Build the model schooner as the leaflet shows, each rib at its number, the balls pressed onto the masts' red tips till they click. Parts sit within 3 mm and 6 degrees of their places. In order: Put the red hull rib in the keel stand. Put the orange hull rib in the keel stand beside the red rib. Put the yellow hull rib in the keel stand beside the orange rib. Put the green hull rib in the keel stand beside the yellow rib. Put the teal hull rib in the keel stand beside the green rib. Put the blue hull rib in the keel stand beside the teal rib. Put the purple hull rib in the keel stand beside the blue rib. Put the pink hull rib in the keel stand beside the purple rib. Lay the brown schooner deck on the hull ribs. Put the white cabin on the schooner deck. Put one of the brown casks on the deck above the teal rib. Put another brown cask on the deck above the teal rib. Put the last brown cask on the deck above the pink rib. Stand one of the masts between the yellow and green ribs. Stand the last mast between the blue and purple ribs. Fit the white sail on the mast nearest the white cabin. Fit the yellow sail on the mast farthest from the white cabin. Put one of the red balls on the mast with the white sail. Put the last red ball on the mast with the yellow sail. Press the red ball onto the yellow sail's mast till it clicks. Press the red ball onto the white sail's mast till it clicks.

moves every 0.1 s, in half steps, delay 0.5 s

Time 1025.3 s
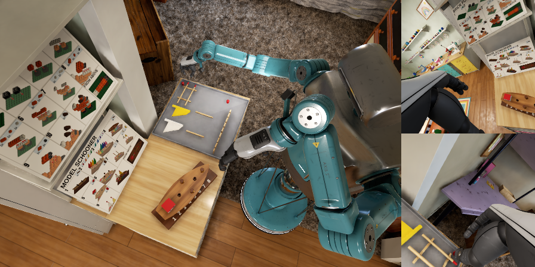C562 R483763482500600499407500536014t515527624i516567625m506543574e576728465 L530649312500600500596500527096t515512623i521394624m504394625e581644266

hold
hold
hold
hold
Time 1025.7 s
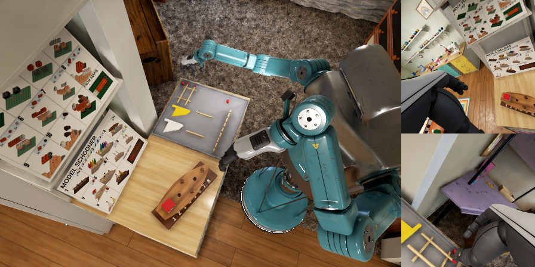C562 R484763483500600500407500536014t515527624i516567625m506543574e577728466 L530650312500600500596500526096t515512623i521394624m504394625e581644267

hold
R500508500e500508500 L498508499e498508499
R500522500e498522499 L498522499e497520498
R500538500e498538499 L498538499e495534497
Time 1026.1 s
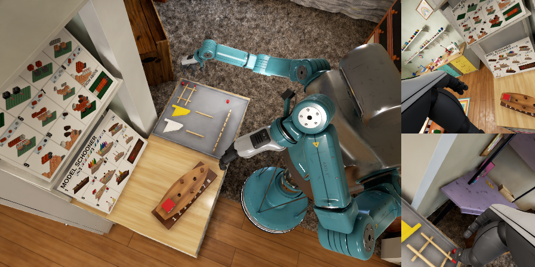C562 R484763484500600499407500536014t515527624i516567625m506543574e577728466 L530649313500600500596500526096t515512623i521394624m504394625e581644267

R498550499e498548499 L497550501e494544494
R498558499e499552497 L497558501e492550490
R500552500e499548497 L498550499e494544491
R502542501e498544499 L501540498e494536494
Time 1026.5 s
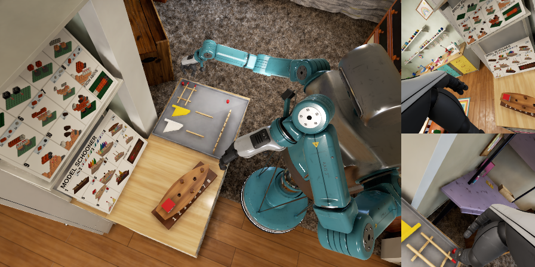C562 R484764484500600500407500536014t515527624i516567625m506543574e577728466 L530651313500600500596500526096t515512623i521394624m504394625e581645267

R502536501e499540502 L501536498e496534495
R500538500e499540502 L500538500e495534497
R500538500e497542501 L500538500e495534497
R500536500e497544501 L502536501e495534497
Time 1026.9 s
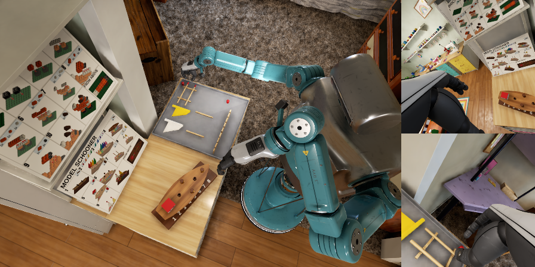C562 R484775484500600499407500536014t515527624i516567625m506543574e577738466 L529662313500600500597500526096t515512623i521394624m504394625e580654266

R500528500e498542503 L503528502e497530501
Re498526503 L503514502
hold
hold
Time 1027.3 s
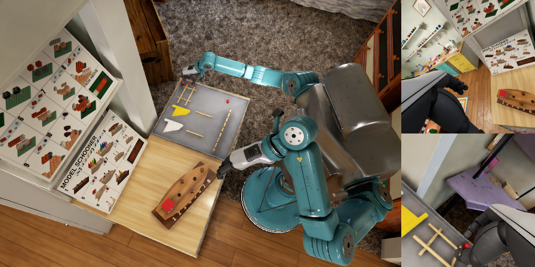C562 R484783484500600500407500536014t515527624i516567625m506543574e577747466 L529670313500600500596500526096t515512623i521394624m504394625e578661264

hold
L498502499
hold
Rt500499500i500501500
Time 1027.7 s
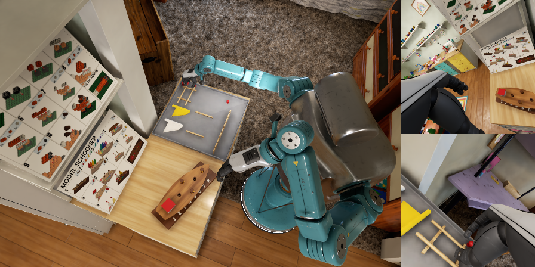C562 R484788484500600499407500536014t515527624i516567625m506543574e577755466 L530675313500600500596500526096t515512623i521394624m504394625e578667264

Rt500493502i500509502m500501506
Rt500480502i501519502m499510530
Rt500468500i501531500m498537547
Rt500469498i504529497m498559542
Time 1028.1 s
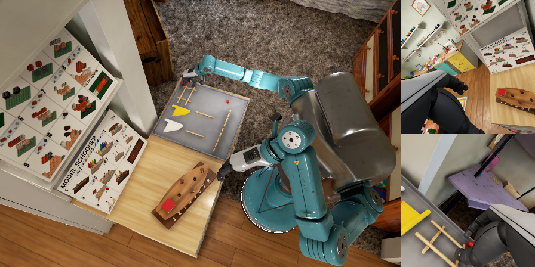C562 R484788484500600499407500536014t515527624i516567625m506543574e577755466 L530674313500600500596500526096t515512623i521394624m504394625e578667264

Rt500478497i504519497m499553522
Ri504508498m500528504
Rm500511499
hold
Rt500505501i500496501m500496500
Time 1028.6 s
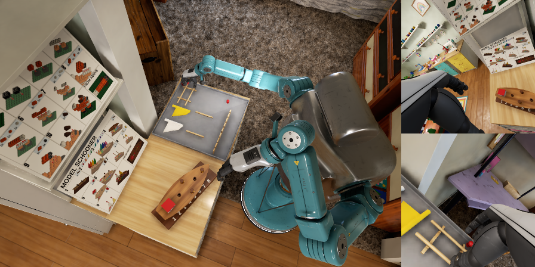C562 R484788484500600499407500536045t515509626i516586628m505552604e577755466 L530674313500600500596500526096t515512623i521394624m504394625e578667264

R500502500t500510501i500490501m500489500
Rt500515501i500488501m500488500
R500504500t500514500i500488500m500488500
R498506499t500513500i500489500m500488500
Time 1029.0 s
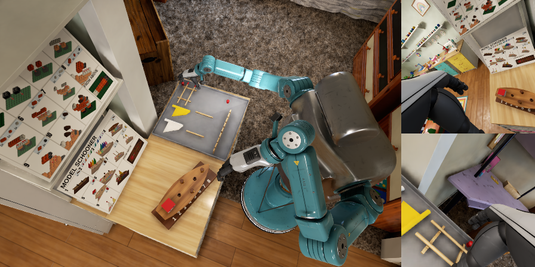C562 R484788484500600499407500536096t515488623i521605624m504603625e577755466 L530674313500600500596500526096t515512623i521394624m504394625e578667264

R498508499t500513500i500489500m500488500
R500506500t500514500i500489500m500488500
R500508500t500513500i500489500m500488500
R500510500t500510500i500488500m500488500
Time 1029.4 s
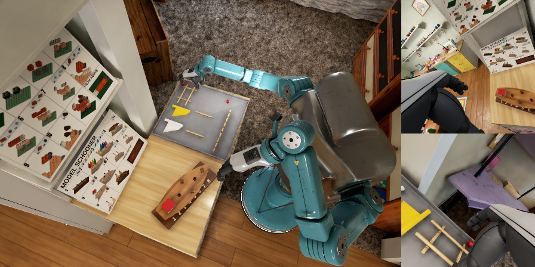C562 R484788484500600499407500536088t515495624i521598626m504598625e577755466 L530674313500600500596500526096t515512623i521394624m504394625e578667264

R500512500t500509500i500488500m500488500
R500512500t500509500i500488500m500489500
R501512498t500508500i500494500m500495500
R499514497t500503500i500495500m500497500
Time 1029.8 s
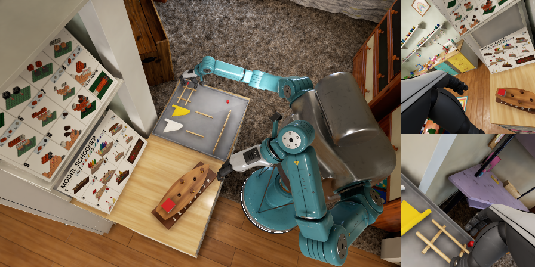C562 R484789484500600500407500536053t515514624i521582626m504581625e577755466 L530674313500600500596500526096t515512623i521394624m504394625e578667264

R498516499
R499516502t500503499i500495499m500497499
R500516500t500500499i500499500m500499500
R500516500t500501500
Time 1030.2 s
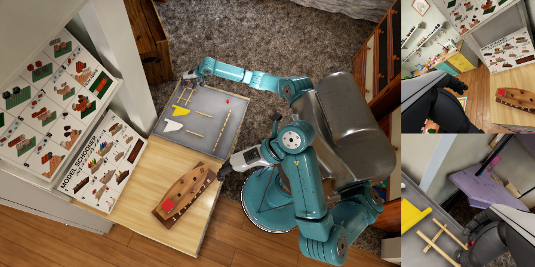C562 R484791484500600499407500536027t515526624i521568626m504567625e577756465 L530674313500600500596500526096t515512623i521394624m504394625e578667264

R500516500
R500516500
R500516500
R500514500
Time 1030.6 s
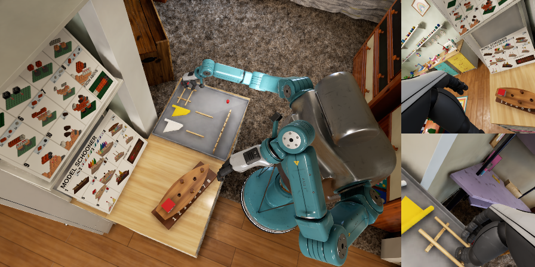C562 R483795483500600499407500536019t515530624i521563626m504563625e577757464 L530674313500600500596500526096t515512623i521394624m504394625e578667264

R500512500
R500510500
R500510500
R500508500
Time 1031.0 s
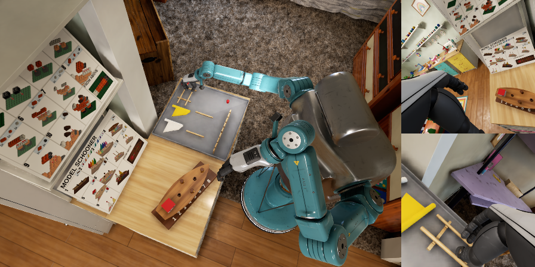C562 R483798483500600499407500536018t515530624i521562626m504563625e577758464 L530674313500600500596500526096t515512623i521394624m504394625e578667264

R500508500
R500508500
R500506500
R500504500
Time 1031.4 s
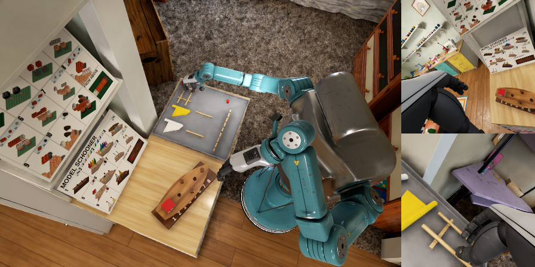C562 R483801484500600499407500536017t515530624i521562626m504563625e577758463 L530674313500600500596500526096t515512623i521394624m504394625e578667264

hold
R500502500
hold
hold
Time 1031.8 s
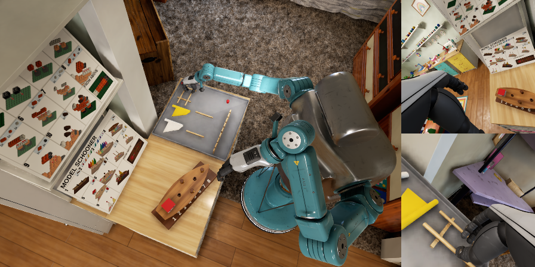C562 R483802484500600499407500536017t515530624i521562626m504563625e577759462 L530674313500600500596500526096t515512623i521394624m504394625e578667264

hold
R503508499500502500500
R505516499
R505522499
R503526499
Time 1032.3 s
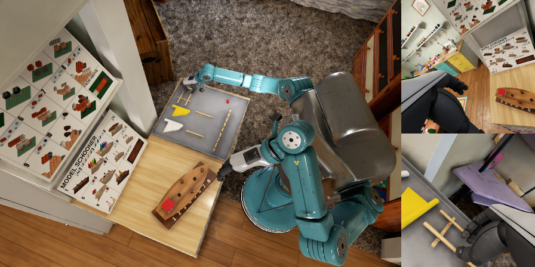C562 R483803484500600500407500536017t515530624i521562626m504563625e577759462 L530674313500600500596500526096t515512623i521394624m504394625e578667264

R500528500501500498500
R498526499
R498518499
R500512500
R500506500
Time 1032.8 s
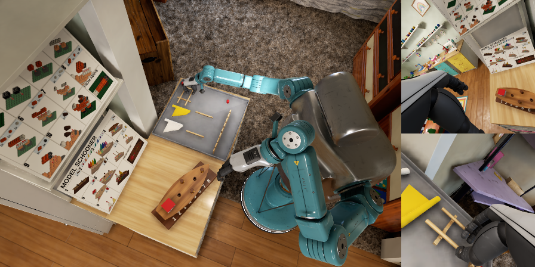C562 R484805483500600499407500537017t515530624i521562626m504563625e578760462 L530674313500600500596500526096t515512623i521394624m504394625e578667264

hold
hold
hold
Rt500504500i500494500m500495500
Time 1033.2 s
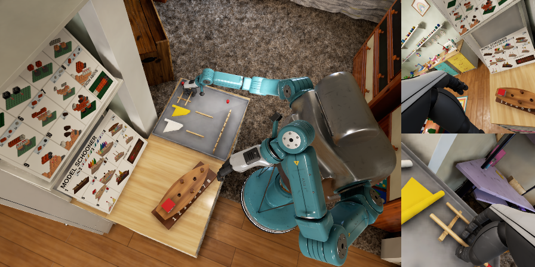C562 R484811483501600500407501537017t515530624i521562626m504563625e577761460 L530674313500600500596500526096t515512623i521394624m504394625e578667264

hold
Rt500504500i500493500m500494500
Rt500504500i500493500m500494500
Rt500504500i500493500m500494500
Rt500504500i500498499m500497500
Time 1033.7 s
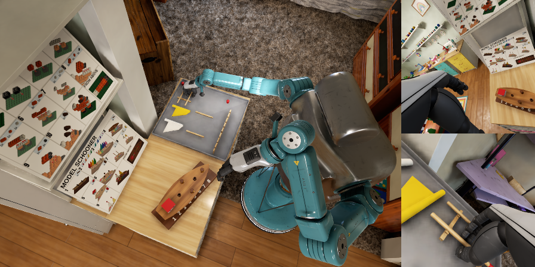C562 R484812483500600500407500537017t515531624i521562626m504563625e577761460 L530674313500600500596500526096t515512623i521394624m504394625e578667264

Rt500502499i500495498m500498499
Rt500507497i500493497m501498498
Rt501510497i500493497m501497498
Rt501511497i500495498m500499499
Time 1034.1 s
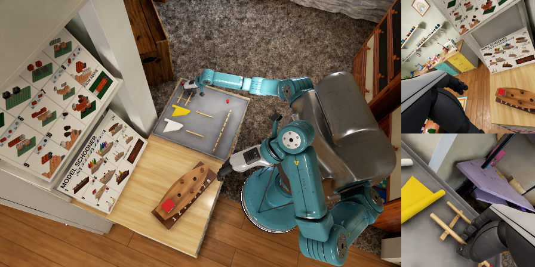C562 R484812483500600500407500537006t516535624i521556627m504556626e577761460 L530674313500600500596500526096t515512623i521394624m504394625e578667264

Rt501510497
hold
hold
hold
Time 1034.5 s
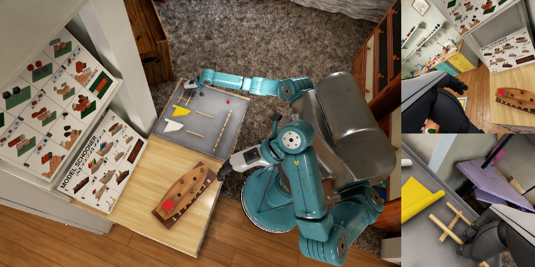C562 R484812483500600500407500537004t515534625i521552626m504554625e577761460 L530674313500600500596500526096t515512623i521394624m504394625e578667264

hold
hold
hold
hold
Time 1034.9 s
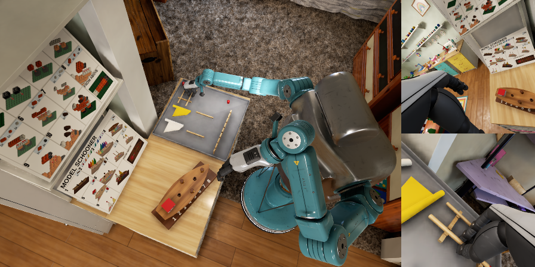C562 R484812483500600500407500537004t515534625i521552626m504554625e577761460 L530674313500600500596500526096t515512623i521394624m504394625e578667264

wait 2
R500486500
R500464500
R493440484
R484426457503498502500
R474428431509494505500
R470444411514488508500
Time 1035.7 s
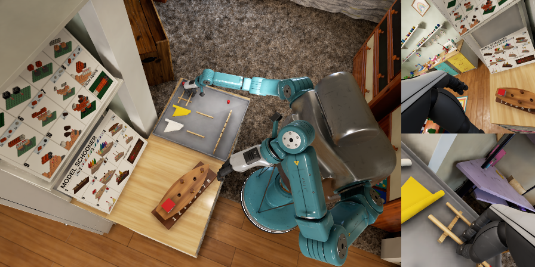C562 R484812483500600500407500537004t515534625i521552626m504554625e577761460 L530674313500600500596500526096t515512623i521394624m504394625e578667264

R470460407520482510500t503511497i499497498
R471470410525478513500
R474476416527476514500
R473480421526476516500
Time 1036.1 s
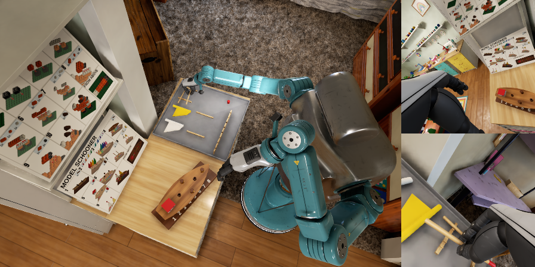C562 R483801479500600501407499537004t514534624i521551626m504555625e577760461 L530674313500600500596500526096t515512623i521394624m504394625e578667264

R475484422526476516500
R477486423527476514500
R476486424527476514500
R477486423526476516500
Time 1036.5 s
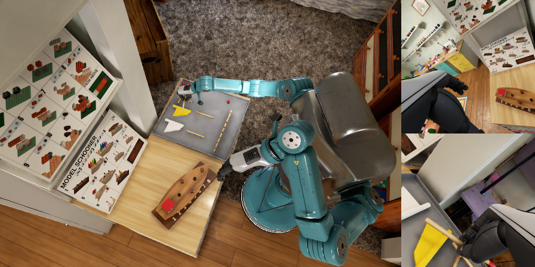C562 R476791461492599514404488525004t515534625i521551626m504555625e574762457 L530674313500600500596500526096t515512623i521394624m504394625e578667264

R478488424526476516500
R479486422527476514500
R481486423527476514500
R484486422527476514500
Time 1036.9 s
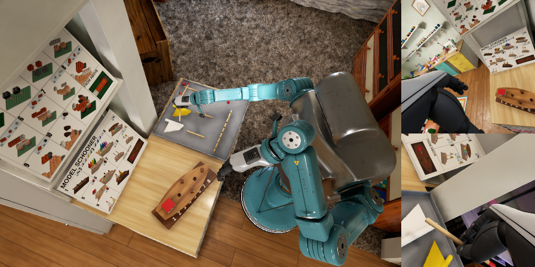C562 R470787443476591532404474501004t515534625i521551626m504555625e572764453 L530674313500600500596500526096t515512623i521394624m504394625e578667264

R487488422527476514500
R489486421526478516500
R494488421526478516500
R497488421527476514500
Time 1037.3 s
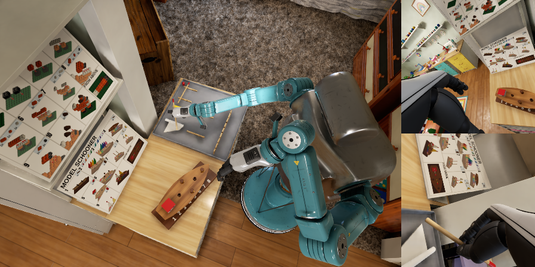C562 R465784427460580544409466479004t515534625i521551626m504555625e569766447 L530674313500600500596500526096t515512623i521394624m504394625e578667264

R500488423527476514500e487498483
R503488422527476514500
R505486423527476514500
R507488423527476514500
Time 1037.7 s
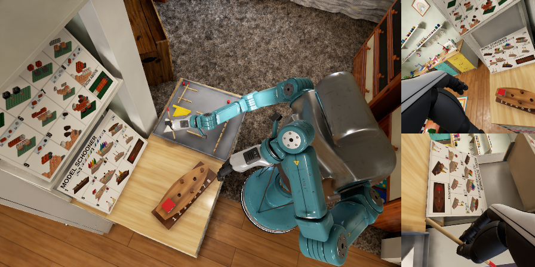C562 R462780411444566550418462457004t515534625i521551626m504555625e567768441 L530674313500600500596500526096t515512623i521394624m504394625e578667264

R512488423527476514500
R513488424527476514500
R515488425527476514500
R517488426527476514500
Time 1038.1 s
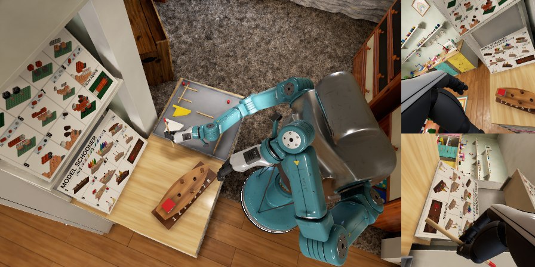C562 R461777395429550550431465437004t515534625i521551626m504555625e565768436 L530674313500600500596500526096t515512623i521394624m504394625e578667264

R521488426527476514500
R521488426526476516500e484494488
R521486424526476516500
R524488418527478514500
